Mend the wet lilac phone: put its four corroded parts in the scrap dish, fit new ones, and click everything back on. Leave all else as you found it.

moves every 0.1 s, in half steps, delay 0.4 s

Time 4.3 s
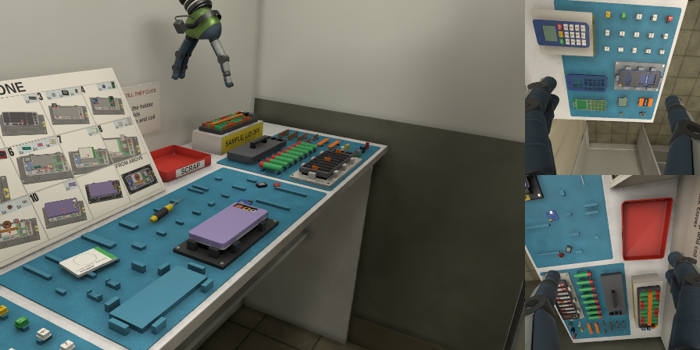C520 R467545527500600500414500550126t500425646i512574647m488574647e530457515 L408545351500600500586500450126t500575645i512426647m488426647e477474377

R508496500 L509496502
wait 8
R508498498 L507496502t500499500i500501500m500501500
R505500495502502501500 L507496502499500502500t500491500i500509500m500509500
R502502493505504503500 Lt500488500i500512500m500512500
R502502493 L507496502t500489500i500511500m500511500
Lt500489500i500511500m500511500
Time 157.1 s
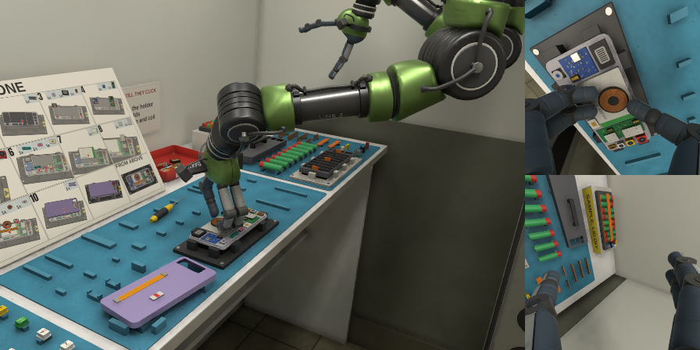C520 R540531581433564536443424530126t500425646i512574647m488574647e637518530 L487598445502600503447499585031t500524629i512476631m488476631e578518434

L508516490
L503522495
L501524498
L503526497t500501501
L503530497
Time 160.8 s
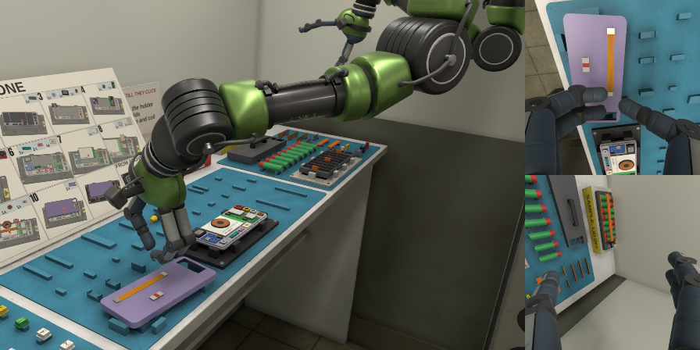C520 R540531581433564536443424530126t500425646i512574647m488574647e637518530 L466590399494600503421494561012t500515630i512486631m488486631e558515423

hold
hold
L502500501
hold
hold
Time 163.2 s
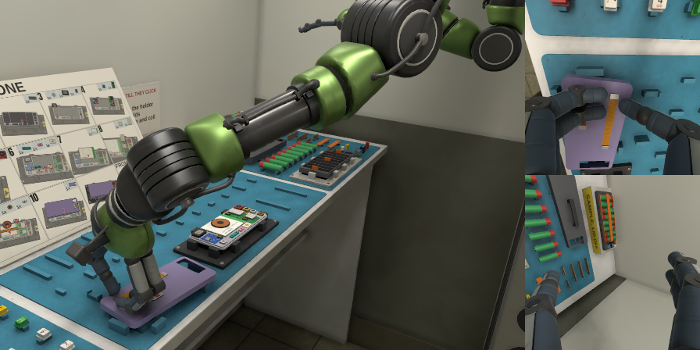C520 R540531581433564536443423530126t500425646i512574647m488574647e637518530 L458601387491599505416490553012t500515630i512486631m488486631e545509414

L502500500i500505500
Lt500495500i500505500m500505500
Lt500495500i500505500m500505500
Lt500498500i500499500m500505500
Lt500499498i500502498m500500499
Lt500497497i500504498m500500499
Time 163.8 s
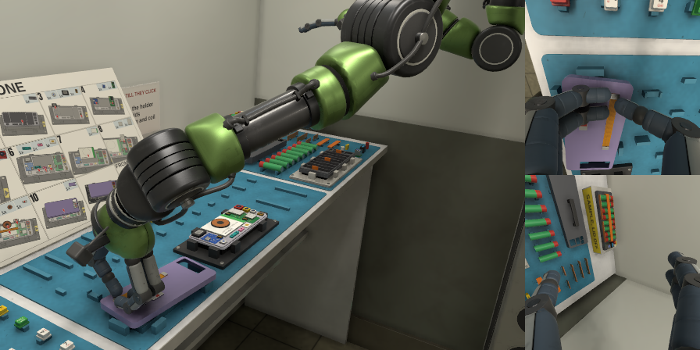C520 R540531581433564536443424530126t500425646i512574647m488574647e637518530 L458601387491599505416490553003t500510629i512490630m488490630e545509413

Lt500496496i500505497m500500498
Li500505498
Lt500495497m500501499
L502494500
L502486501
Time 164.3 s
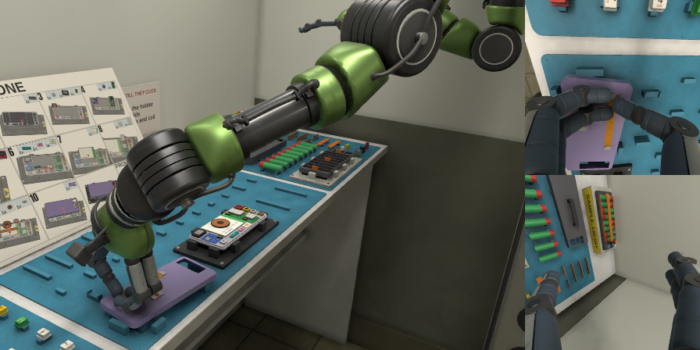C520 R540531581433564536443424530126t500425646i512574647m488574647e637518530 L458601387491599505416490553000t500509629i512491630m488494630e545509413

L502466501
L509446510
L531442544500498500500t500496498i500507496
L558448585500494500500
L583466622500490500500
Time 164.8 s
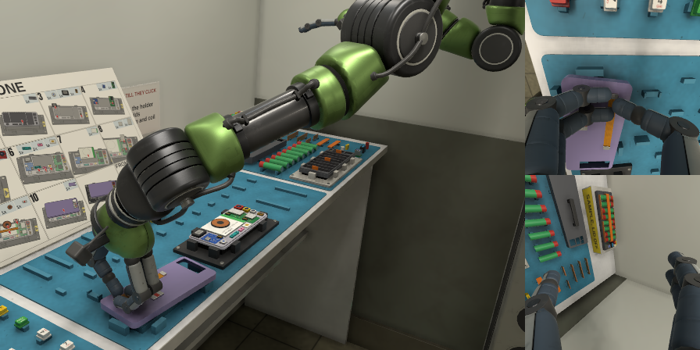C520 R540531581433564536443424530126t500425646i512574647m488574647e637518530 L458601387491599505416490553000t500508629i512490631m488495628e545509414

L596480643500488500500
L603490652502488500500
L603496654502488500500
L600500651502488501500
L595506639502490501500
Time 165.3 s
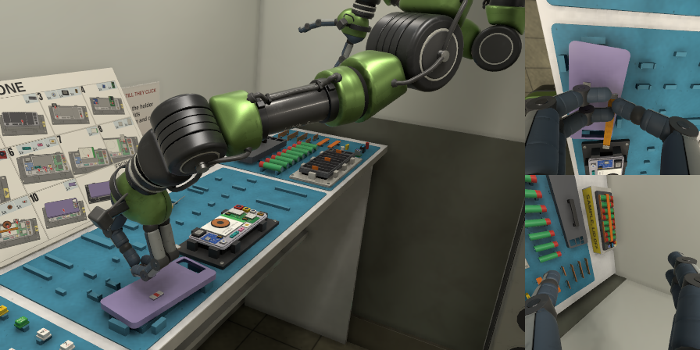C520 R540531581433564536443424530126t500425646i512574647m488574647e637518530 L464592397491599505414490551000t500508629i512490631m488495628e558515423

L573516606502492501500
L549528568
L525528535
L512522516500498500500
hold
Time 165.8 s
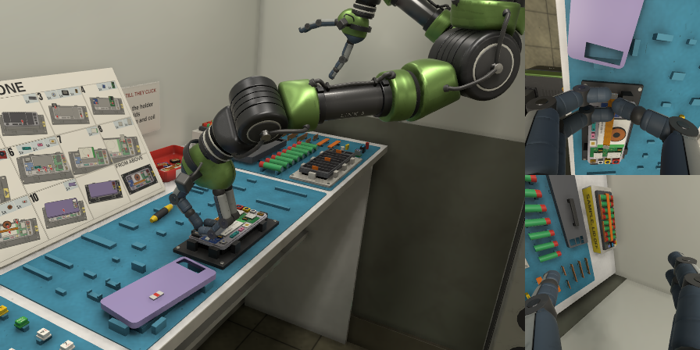C520 R540531581433564536443424530126t500425646i512574647m488574647e637518530 L483591426491599504411490544000t500508629i512490631m488495628e585518436

L505506503500500500500
hold
hold
L502498500
hold
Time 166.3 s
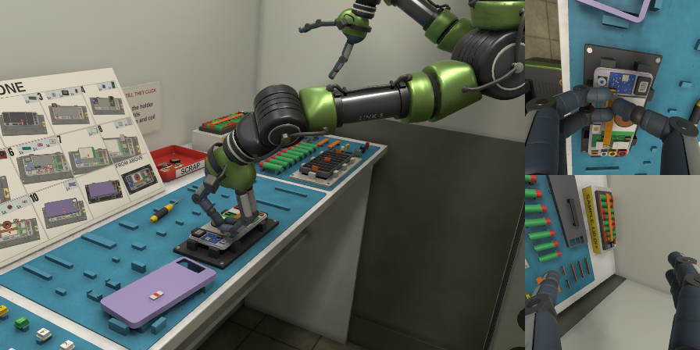C520 R540531581433564536443424530126t500425646i512574647m488574647e636518530 L489596435490599504410489541000t500508629i512490631m488495628e592518436

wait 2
L501498498t500497499i500508495
L499498496
hold
L500500498
L502500500t500495497i500506497m500501500
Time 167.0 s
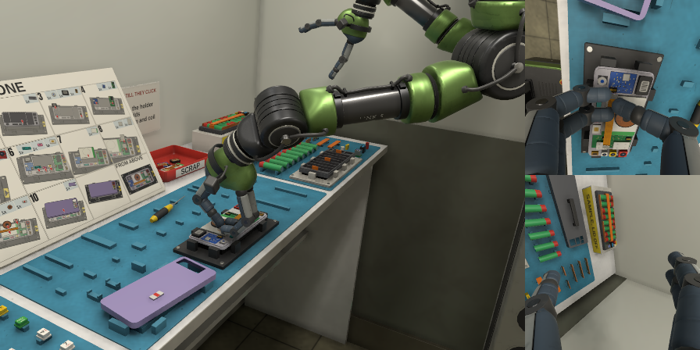C520 R540531581433564536443424530126t500425646i512574647m488574647e637518530 L489596435491599505410489542000t500508629i512490631m488495628e592518436

hold
hold
hold
L504508499504502499500
L504516499510502498500
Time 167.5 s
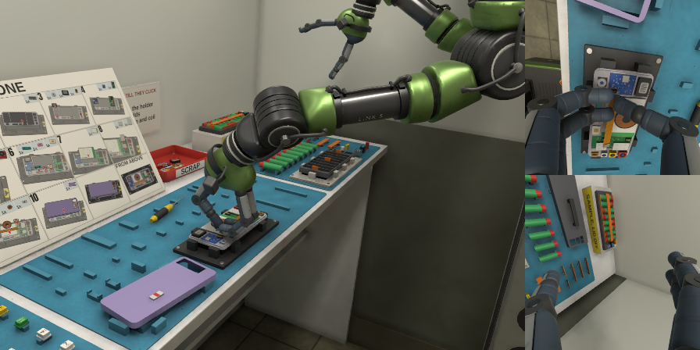C520 R540531581433564536443424530126t500425646i512574647m488574647e637518530 L489596434491599505410489542000t500509630i512492629m488496628e592518436

L504516499t500494496i500505499
hold
hold
L502500500
hold
Lt500495497i500506496
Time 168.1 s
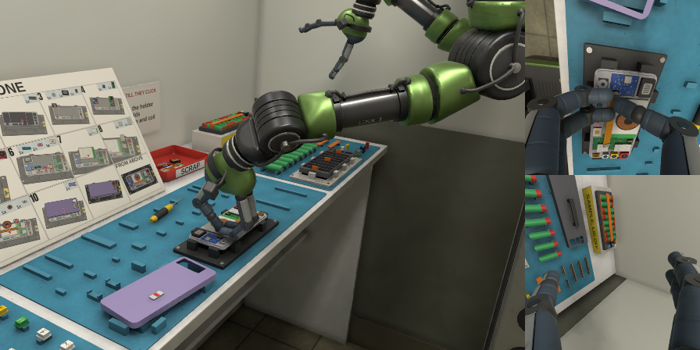C520 R540531581433564536443424530126t500425646i512574647m488574647e637518530 L489598435492599508410489542000t500509630i512492630m488496628e591518436

Lt500497499i500504498m500499501
Lt500499499i500502499m500500501
Lt500501500i500499500m500499500
Lt500502500i500498500m500498500
Lt500504500i500496500m500496499
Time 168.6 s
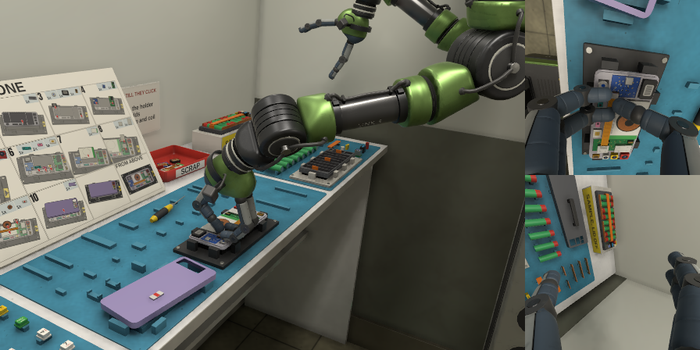C520 R540531581433564536443424530126t500425646i512574647m488574647e637518530 L489598435492599509410489542000t500508630i512491631m488496628e591518436

Lt500509500i500491500m500490501
Li500493500m500490502
Lm500492502
Li500499499
hold
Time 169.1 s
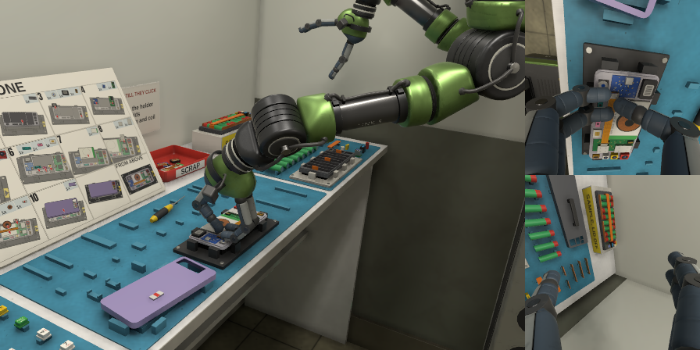C520 R540531581433564536443424530126t500425646i512574647m488574647e637518530 L489598435492599509410489542002t500510630i512489631m488494629e591518436

L502498500
L502490500m500499500
L505484503500500498500
L516484515493502487500
L529490528484502477500
L540496538478502468500
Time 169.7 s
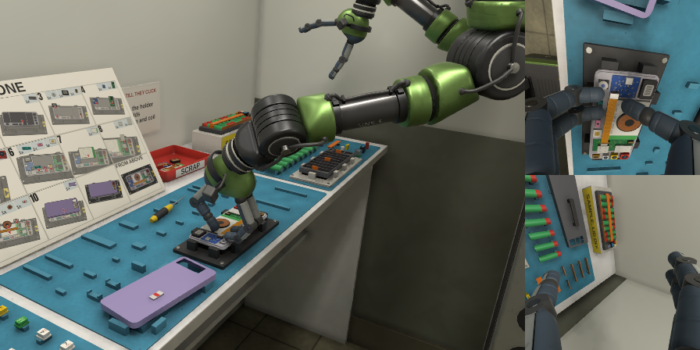C520 R540531581433564536443424530126t500425646i512574647m488574647e637518530 L489598435492599509410489542018t500518630i512483630m488484630e591518436

L542498539475500465500
L531502527479498474500
L520508516
L510514506
L506518501
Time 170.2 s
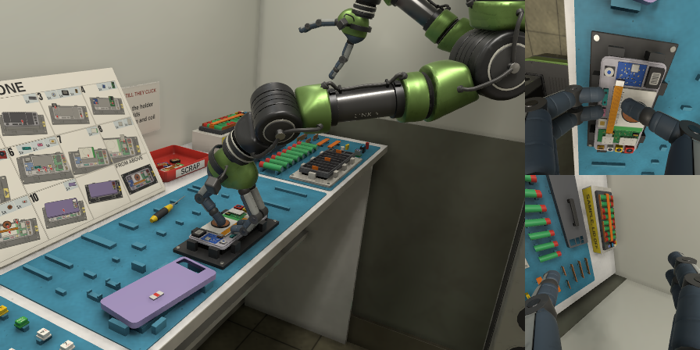C520 R540531581433564536443424530126t500425646i512574647m488574647e637518530 L493597438501600503410500543018t500518630i512483630m488483630e591518435

L502520500
L504524499
L506528499
L508528498t500503503
L507526496t500505504
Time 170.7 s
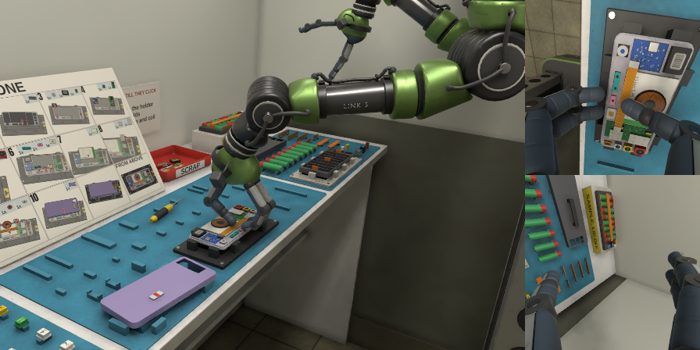C520 R540531581433564536443424530126t500425646i512574647m488574647e637518530 L496598441512599494410514542017t500517629i512483630m488483630e589518434

L509522496t500507506
L511508495t500508508
L511496495t500510509
L511494495t500511509
Lt500510508
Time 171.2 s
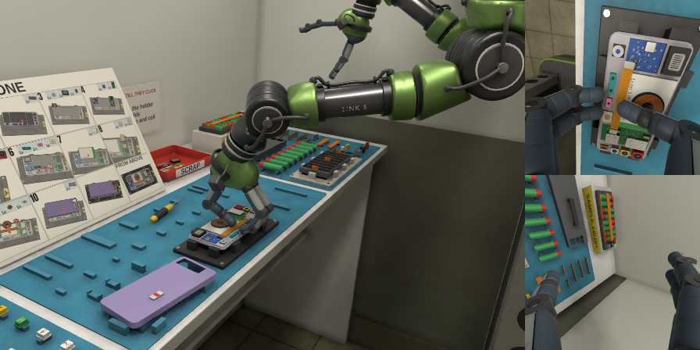C520 R540531582433564536443423531126t500425646i512574647m488574647e637518530 L496600442511599494410512542013t500513624i512483630m488483630e588518434

Lt500509507
hold
Lt500508505
Lt500508504
L502510500
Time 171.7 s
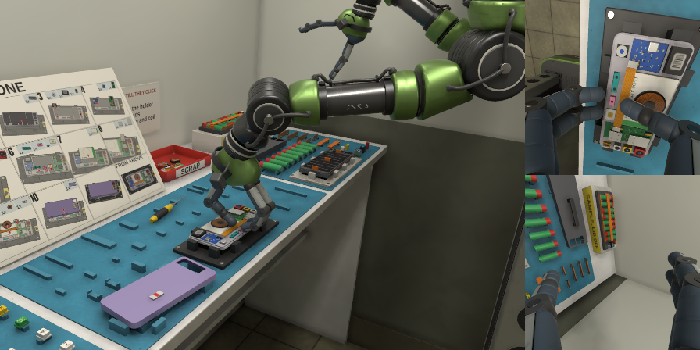C520 R540531581433564536443423530126t500425646i512574647m488574647e637519530 L496598441511599494410513542017t500517629i512483630m488483630e589518434

L502514500
L502518500t500508503
L502526500
L504534499
L506538499
L507540496t500511506
L509540496t500513508
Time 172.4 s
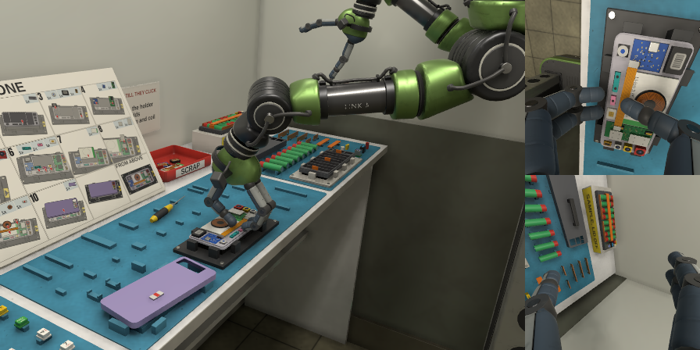C520 R540531581433564536443423530126t500425646i512574647m488574647e637518530 L497598441512599494410513542017t500518630i512483630m488483630e589518434

L509534496t500515509
L511516495t500517511
L511500495t500518512
L511498495t500519513
Lt500519511
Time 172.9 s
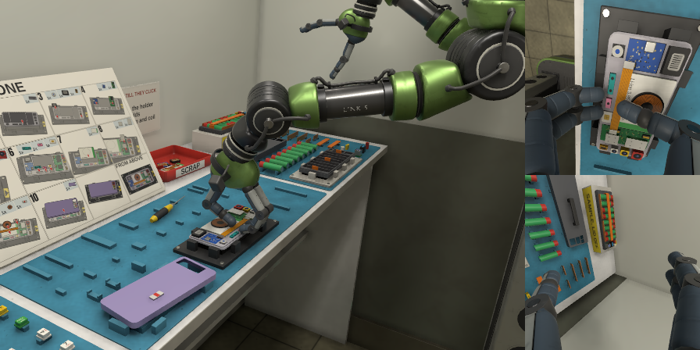C520 R541531582433564536443423531126t500425646i512574647m488574647e637518530 L495600442510599495410511542013t500513624i512483630m488483630e588518434

Lt500517509
L502510500t500516508
hold
hold
Lt500514506
